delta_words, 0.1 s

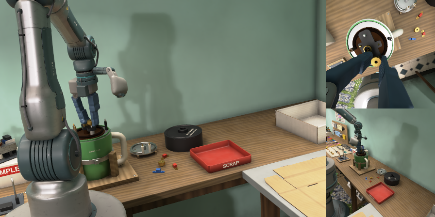R -277 460 1338, 1 100 -1, 94 -1 -35, 22. Camera 681, -3 31 95, 100 10 0

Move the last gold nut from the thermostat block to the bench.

R right 1 up 14 away 1 tipaway 0 close 22
